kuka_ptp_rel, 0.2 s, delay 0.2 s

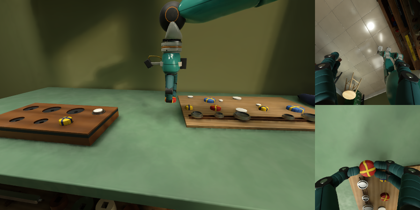R joints 90 91 -76 111 93 -75 90, 460 -357 59, 0 -1 -100, 66 -75 1, 29, tips 0 -25 130, 12 21 131, -12 22 131. L joints -43 96 101 119 -61 115 -48, 272 425 312, -1 1 -100, 12 -99 -1, 126, tips 0 75 145, 12 -74 147, -12 -74 147. Torso joints 411. Base. Head -40 21. Camera 171 -60 199, 72 -60 -36, -64 -77 0

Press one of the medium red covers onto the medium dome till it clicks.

R: PTP_REL {A1 3.44, A2 -7.39, A3 -0.99, A4 -3.44, A5 -0.40, A6 -2.02, A7 4.23}
R: GRIP(14.4)
L: PTP_REL {A1 -0.14, A2 -0.03, A3 -0.26, A4 0.09, A5 -0.12, A6 -0.24, A7 -0.09}
SET_torso({t1 1.0})
